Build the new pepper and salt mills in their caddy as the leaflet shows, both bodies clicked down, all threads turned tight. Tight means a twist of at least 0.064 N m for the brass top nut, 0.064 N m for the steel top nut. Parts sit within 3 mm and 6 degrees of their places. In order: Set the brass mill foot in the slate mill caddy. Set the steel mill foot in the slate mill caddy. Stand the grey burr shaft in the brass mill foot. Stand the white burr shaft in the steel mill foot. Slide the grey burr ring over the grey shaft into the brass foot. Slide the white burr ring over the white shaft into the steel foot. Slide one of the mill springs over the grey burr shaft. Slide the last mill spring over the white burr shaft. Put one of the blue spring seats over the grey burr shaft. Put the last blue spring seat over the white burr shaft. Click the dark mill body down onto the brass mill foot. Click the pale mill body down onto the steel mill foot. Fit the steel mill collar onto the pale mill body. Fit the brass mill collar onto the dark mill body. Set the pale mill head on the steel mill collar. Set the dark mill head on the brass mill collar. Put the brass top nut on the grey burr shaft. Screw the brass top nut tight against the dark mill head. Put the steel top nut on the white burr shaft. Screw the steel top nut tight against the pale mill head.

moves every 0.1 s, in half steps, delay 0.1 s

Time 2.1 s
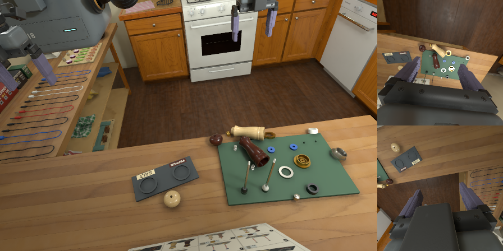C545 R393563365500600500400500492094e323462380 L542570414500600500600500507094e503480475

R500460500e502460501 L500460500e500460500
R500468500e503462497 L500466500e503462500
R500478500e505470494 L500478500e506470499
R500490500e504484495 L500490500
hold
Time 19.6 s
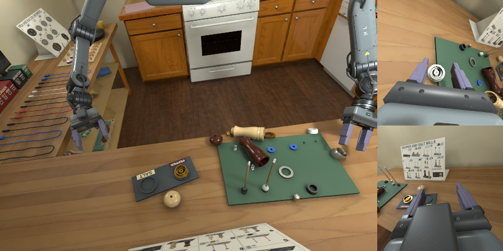C545 R406623364545517412411500455078e370581496 L624653361462560430409462517057e621545435

hold
hold
hold
hold
L493518502498500499500
L487536503
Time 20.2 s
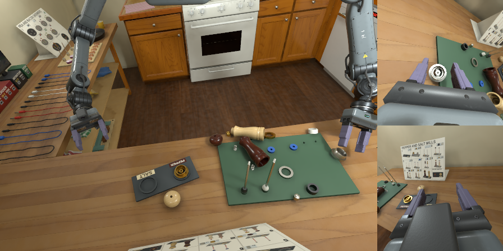C545 R406623364545517412411500455078e370581496 L624654361462560429409462516057e620547435

L483538505498500499500
L487528503
L494516501
hold
hold
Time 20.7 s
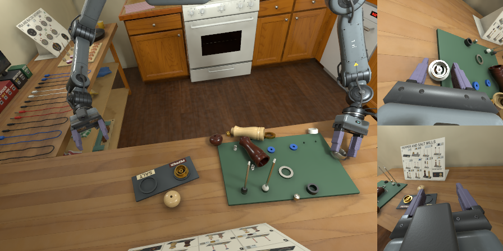C545 R406623364545517412411500455078e370581496 L621662361463560429409463517057e616556435

L502500501500500500460
L500500500500500500460
L500500500500500500460
L501500498500500500460
L500500500500500500460
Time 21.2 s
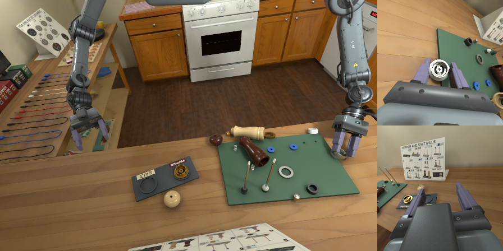C545 R406623364545517412411500455078e370581496 L621662361463560429409463517042e616556435

L500500500500500500490
L500500500500500500490
L500500500500500500490
hold
hold
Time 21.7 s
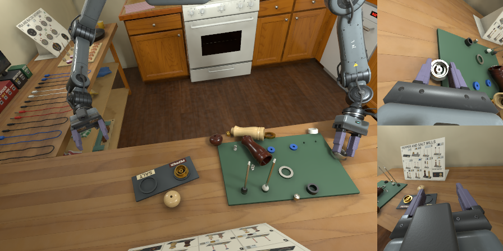C545 R406623364545517412411500455078e370581496 L621662361463560429408464517042e616556435

hold
hold
L503482500
L504466501
L497456497
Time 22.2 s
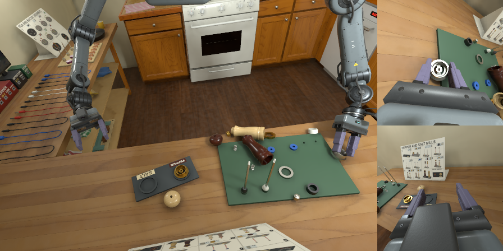C545 R406623364545517412411500455078e370581496 L621660362463560429408464517042e618551435

L476456498501504498500
L441454496501508496500
L414450495499512494500
L391454495499516494500
L379458494499518494500
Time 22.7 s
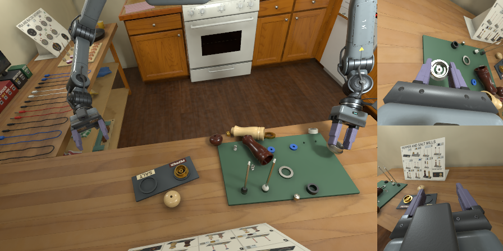C545 R406623364545517412411500455078e370581496 L607647361461561431408467523042e624533435

L371464494499518494500
L371472494501518493500
L371478494499516492500
L370484493498516493500
L369490494498518493500
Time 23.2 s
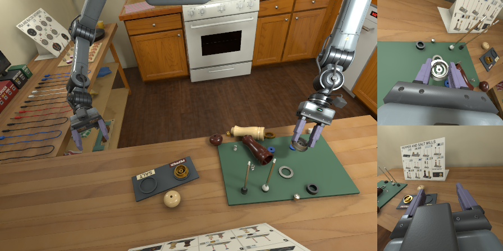C545 R406623364545517412411500455078e370581496 L575640359456564437411474536042e624528434

L371494494498518493500
L371496494498518493500
L369498494499516492500e470550463
L369500494498516493500e464552458
L370500493498516493500e457554455
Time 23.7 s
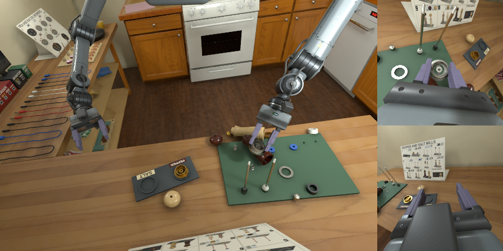C545 R406623364545517412411500455078e370581496 L535638358450566444417482552042e617542424

L371502494498516493500
L373502492496518492500
L371508494496518492500
L371514494495516493500
L371520494495516493500
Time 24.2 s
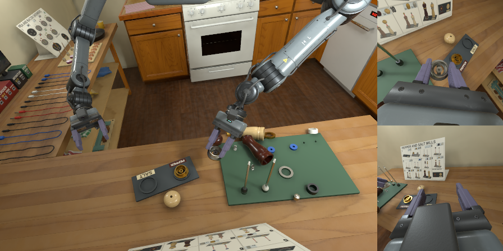C545 R406623364545517412411500455078e370581496 L503640356447568450425489565042e603556414

L374524493498516493500e404548453
L377532493498516493500e397544458
L380538493495516493500e393542467
L387540496495514493500e394536476
L400538496495512496500
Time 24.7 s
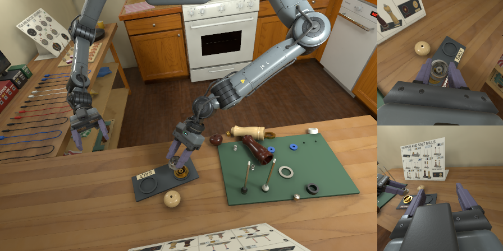C545 R406623364545517412411500455078e370581496 L468648354444570456435496576042e576570403

L428532496497508497500
L457526499498506499500
L483514499
hold
hold
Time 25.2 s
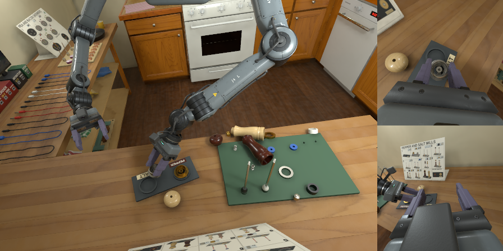C545 R406623364545517412411500455078e370581496 L450656354443570458441500581042e558575401

hold
hold
L492500491
L484502479
L479502472
L480504474
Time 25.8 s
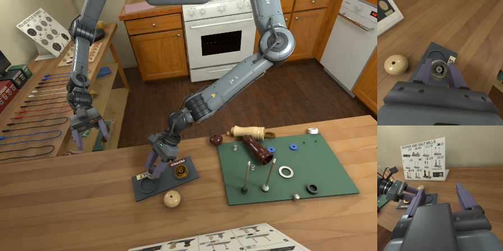C545 R406623364545517412411500455078e370581496 L448656351443570458441500581042e555575400

L482508475
L482510478
L488512483
L493514489
L498514496
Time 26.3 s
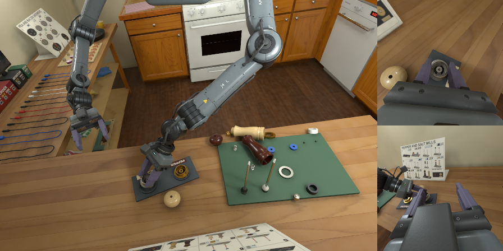C545 R406623364545517412411500455078e370581496 L443658345442570458441500581042e547575400

L498512499
L500512500
L500512500500500500510
L500508500
hold
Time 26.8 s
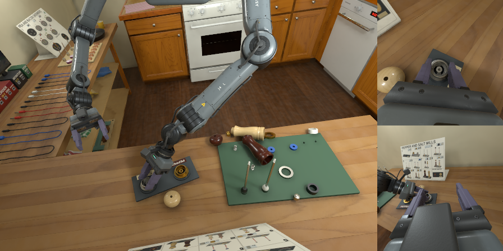C545 R406623364545517412411500455078e370581496 L443662345442570458441499581042e544576401

hold
hold
hold
L514490511
L529480521
L542480521500498500500
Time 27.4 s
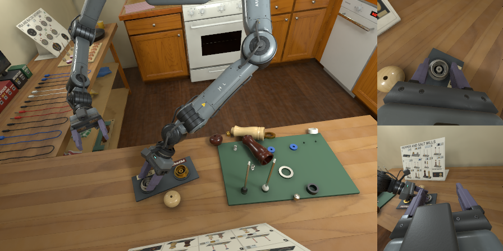C545 R406623364545517412411500455078e370581496 L444661345442570458441500581052e546576401

L549480516500494500470
L571482511500488500500
L599482505500482500500
L621484500500478500500
L629486496500476500500
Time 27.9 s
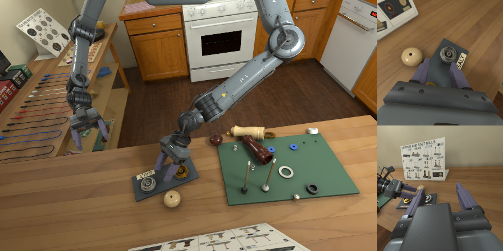C545 R406623364545517412411500455078e370581496 L462656349447570453434500575044e566574402

L630488495500474500500
L630488495500472500500
L630488495500474500500
L630486495500474500500
L632488493500474500500
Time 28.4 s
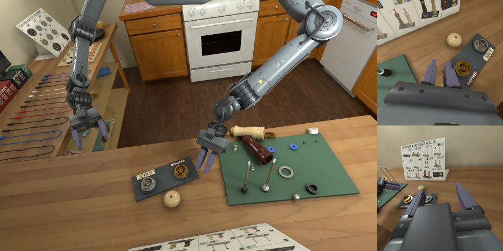C545 R406623364545517412411500455078e370581496 L502652348461571441416500554022e596564412

L624490492500474500500
L602494485500478500500
L576502479500484500500
L544506477500490500500
L522508479498494499500
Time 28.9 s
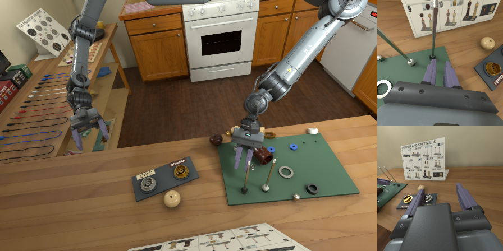C545 R406623364545517412411500455078e370581496 L529650344473571435407499538022e605557417

L504506488
L499502494500498500500
L500500500
L500500500
hold
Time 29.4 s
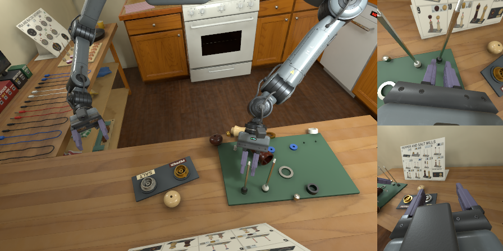C545 R406623364545517412411500455078e370581496 L531651341475570433406500534022e605557417

hold
hold
L498506490
L494512479
L489514473
L488516470
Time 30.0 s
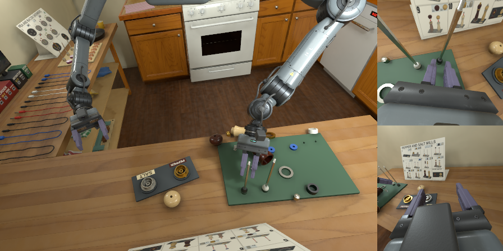C545 R406623364545517412411500455078e370581496 L531653339476570433406500534022e603558416

L492514475
L494508482
L496504492
hold
hold
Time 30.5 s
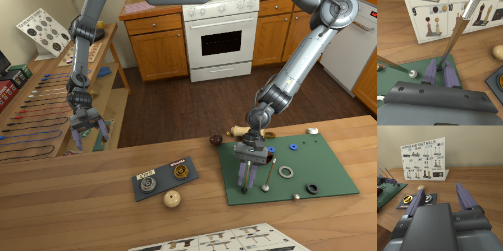C545 R406623364545517412411500455078e370581496 L528655334475570433406500535022e599562414

L501500498500500500478
hold
hold
hold
hold
hold
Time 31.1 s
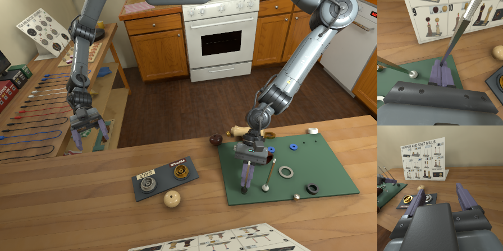C545 R406623364545517412411500455078e370581496 L529656333475570433406500535004e599562414

hold
hold
hold
hold
L500484500
L499470502
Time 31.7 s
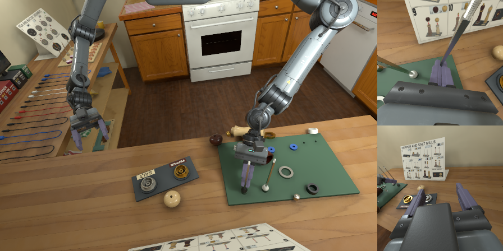C545 R406623364545517412411500455078e370581496 L529655333475570433406500534004e599562414

L492464504501502498500
L480468509500506500500
L458474520500510500500
L435480535500516500500
L413486548500522500500e483506486
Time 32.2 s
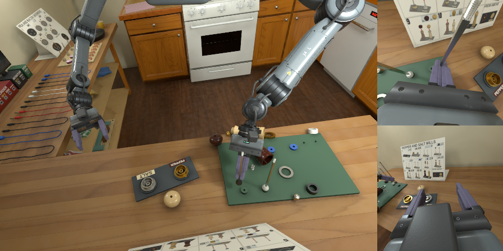C545 R406623364545517412411500455078e370581496 L522647337472571435408500540004e601558414

L399494555500524500500
L392498557500526500500
L391500559500528500500
L393500560502528501500
L397502558502526501500
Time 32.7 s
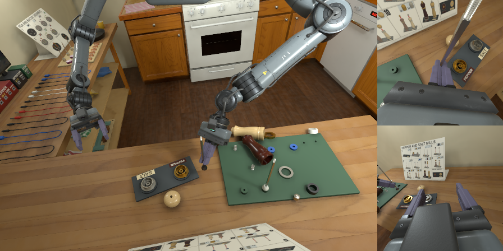C545 R406623364545517412411500455078e370581496 L494646353457571444421500561004e594563410

L406504553500524500500
L421506544500520500500
L445506530500514500500
L468508518499508502500
L487506507
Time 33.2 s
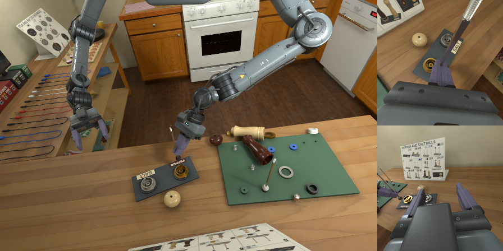C545 R406623364545517412411500455078e370581496 L472647364448571453433500574004e582570407

hold
hold
hold
hold
L506500487
L511502473
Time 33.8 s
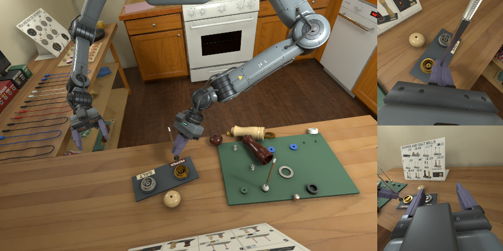C545 R406623364545517412411500455078e370581496 L471648365447570453434500575004e581571407

L514506467
L511510470
L509512476
L507514485
L503512493
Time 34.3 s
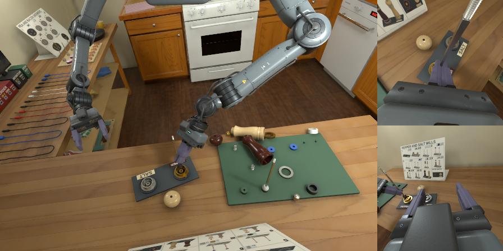C545 R406623364545517412411500455078e370581496 L475651357447570453434500575004e581570406

L501510498
L500510500
L500514500
L500518500
L502518501
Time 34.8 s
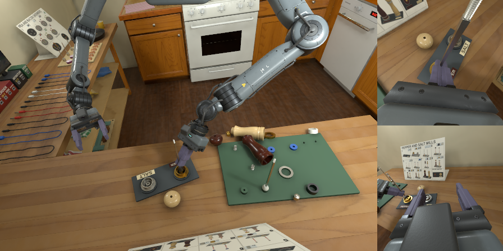C545 R406623364545517412411500455078e370581496 L475654356447570453434500575004e579571406

L499510502
hold
hold
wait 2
L501504498
L500506500500500500514
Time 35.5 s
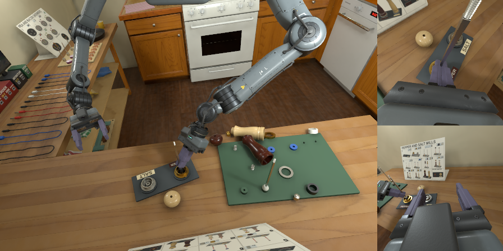C545 R406623364545517412411500455078e370581496 L475656357447570453434500575004e579572407

L500504500
L500502500
hold
hold
hold
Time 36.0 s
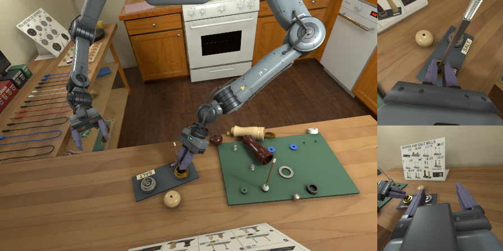C545 R406623364545517412411500455078e370581496 L475657357447570453434500575018e578572407

hold
hold
hold
hold
hold
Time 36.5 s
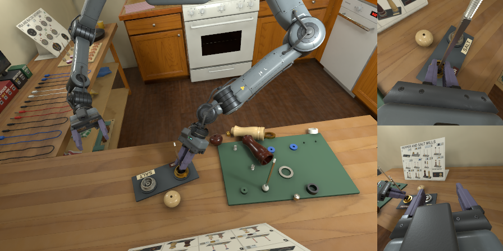C545 R406623364545517412411500455078e370581496 L475657357447570453434500575018e578572407

L512490510
L523482519
L531482522
L535484518500498500504
L553486507500494500500
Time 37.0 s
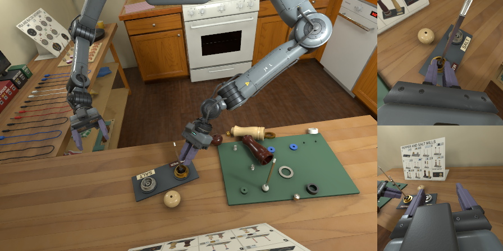C545 R406623364545517412411500455078e370581496 L480653360447570453434500575018e586569409

L576488495500490500500
L598490484500484500500
L612492480500482500500
L617494476500480500500
L619496473500480500500e552454521
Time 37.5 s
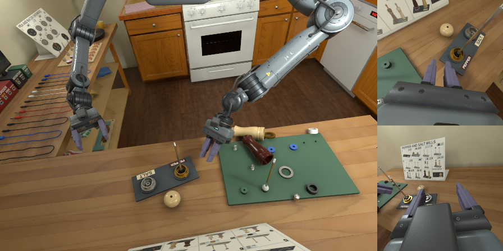C545 R406623364545517412411500455078e370581496 L502650358453571447426500567022e599562414

L618496475500480500500
L617494473500480500500
L615498472500480500500
L609500470500480500500
L589502469500484500500
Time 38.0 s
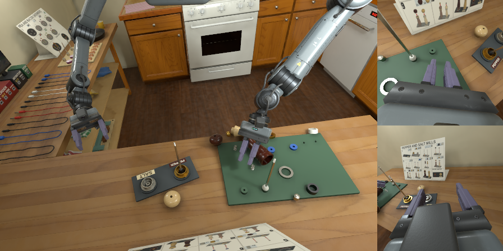C545 R406623364545517412411500455078e370581496 L534649350464571439414500551022e611550420

L565506468500488500500
L535508469500492500500
L513510477
L502506488
L501502496
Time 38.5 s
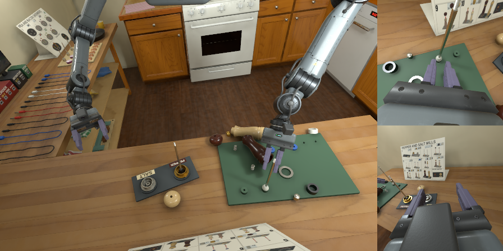C545 R406623364545517412411500455078e370581496 L550651343470571436409500542022e613548422

hold
hold
hold
hold
L495506491
L491512480
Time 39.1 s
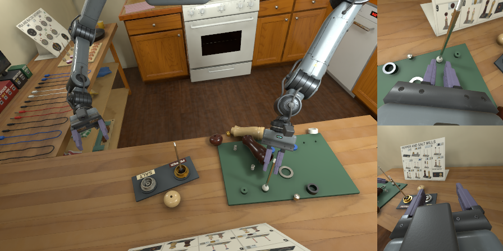C545 R406623364545517412411500455078e370581496 L550651342470571436409500542022e613548421

L486514473
L485516470
L487514474
L491510482
L498504490
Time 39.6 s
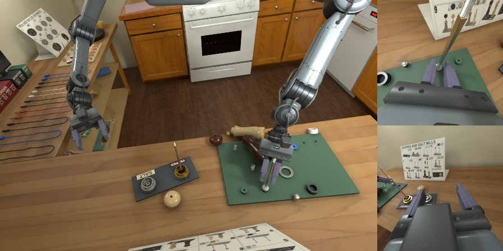C545 R406623364545517412411500455078e370581496 L546655335470571436409500542022e608554418

hold
hold
L502502501500500500478
hold
L500500500
hold
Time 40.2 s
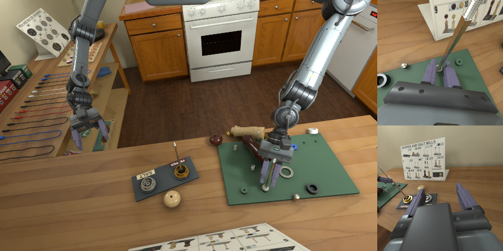C545 R406623364545517412411500455078e370581496 L546656334470571436409500542022e607554417

hold
hold
hold
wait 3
L500484500
L499468502
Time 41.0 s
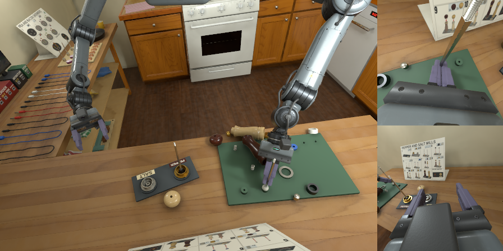C545 R406623364545517412411500455078e370581496 L546655334470571436409500542005e608554418

L494464508
L489468520
L475474544
L461480564
L449490579500498500500
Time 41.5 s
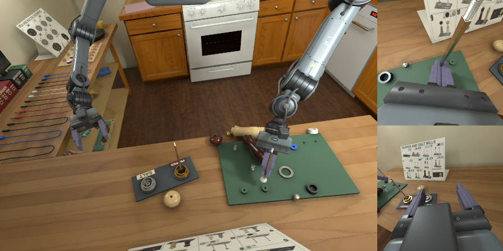C545 R406623364545517412411500455078e370581496 L543647339470571436409500542005e611549420

L439496585
L425500581e487522497
L412500570
L398500556
L391502549
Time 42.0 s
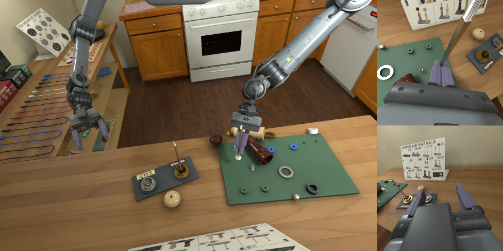C545 R406623364545517412411500455078e370581496 L522646362471571436409500542005e607557420

L385500538500498500500
L382500528
L381500517
L381498507
L381498494
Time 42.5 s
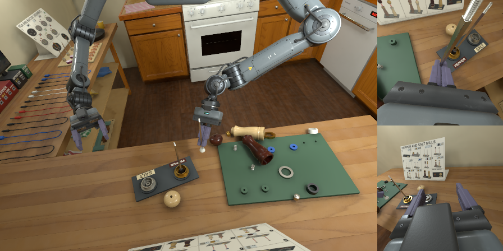C545 R406623364545517412411500455078e370581496 L493646370471571435409500541005e591572416

L381500481
L386500467
L393498455500498500500
L404500451
L418504455
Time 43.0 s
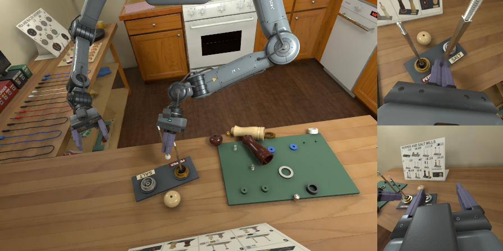C545 R406623364545517412411500455078e370581496 L458646362472571435408500540005e557584411

L444508468
L467510481
L486506492
hold
hold
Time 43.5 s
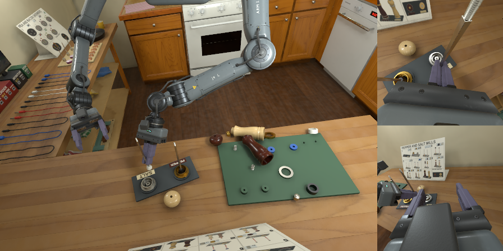C545 R406623364545517412411500455078e370581496 L446648356472571435408500540005e547585410

hold
hold
L497502487
L496502473
L495502468
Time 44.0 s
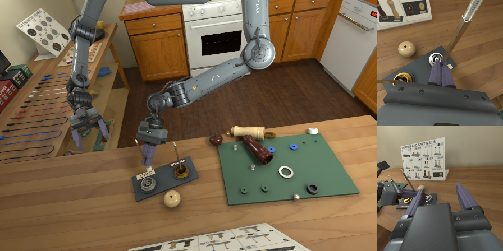C545 R406623364545517412411500455078e370581496 L446648354472571435408500540005e547585410

L497504469
L494506472
L494508475
L498510480
L499512486
